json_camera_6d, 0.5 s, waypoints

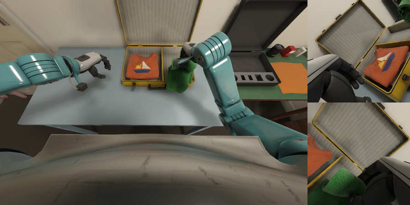R 140 -190 493, 0 25 97, 1 -97 25, 14, tips 16 33 124, 21 61 125, 5 62 125. L -225 -143 476, 10 17 98, -39 91 -12, 28, tips 15 -25 124, 21 -68 125, 4 -69 125. Base. Head 1 66. Camera 554, 0 -41 -91
{"right": {"position": [0.140, -0.190, 0.493], "rotation": [-1.000, -0.008, 0.001, 0.008, -0.967, 0.253], "gripper": 0.014, "thumb": [0.016, 0.033, 0.124], "index": [0.021, 0.061, 0.125], "middle": [0.005, 0.062, 0.125]}, "left": {"position": [-0.225, -0.143, 0.476], "rotation": [0.917, 0.366, -0.159, -0.387, 0.914, -0.123], "gripper": 0.028, "thumb": [0.015, -0.025, 0.124], "index": [0.021, -0.068, 0.125], "middle": [0.004, -0.069, 0.125]}, "base": [0.000, 0.000, 0.000], "head": [0.009, 1.153]}

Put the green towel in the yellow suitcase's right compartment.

{"right": {"position": [0.143, -0.291, 0.649], "rotation": [-1.000, 0.022, -0.010, -0.024, -0.931, 0.363], "gripper": 0.000, "thumb": [0.017, 0.043, 0.121], "index": [0.021, 0.054, 0.122], "middle": [0.005, 0.058, 0.124]}, "left": {"position": [-0.224, -0.143, 0.476], "rotation": [0.917, 0.366, -0.160, -0.387, 0.914, -0.123], "gripper": 0.028, "thumb": [0.015, -0.025, 0.124], "index": [0.021, -0.068, 0.125], "middle": [0.004, -0.069, 0.125]}, "base": [0.000, 0.000, 0.000], "head": [0.009, 1.153]}
